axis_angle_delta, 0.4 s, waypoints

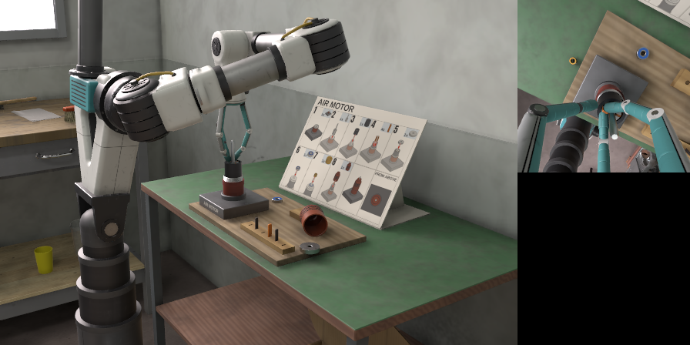R 369 7 975, 0 0 -100, -5 -100 0, 8, tips 0 -17 199, 6 4 200, -7 4 200. Camera -433 -1378 1424, 52 80 -30, 84 -54 0

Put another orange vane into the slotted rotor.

position: 0.1 0.0 0.8; rotation: 0.11 0.11 0.99 0.5; gripper: 1.7; thumb: 0.0 -0.6 0.0; index: 0.5 0.3 0.0; middle: -0.6 0.3 0.0
